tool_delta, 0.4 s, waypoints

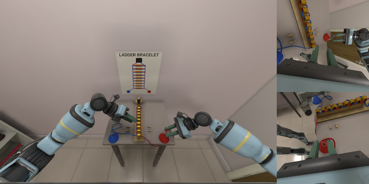R 174 543 268, -71 70 1, 1 0 100, 25. L -34 452 293, 71 71 0, 66 -66 -34, 26. Base. Head 0 40. Camera 621, 0 64 77, 100 0 0

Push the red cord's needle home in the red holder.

R500500488 L500500500
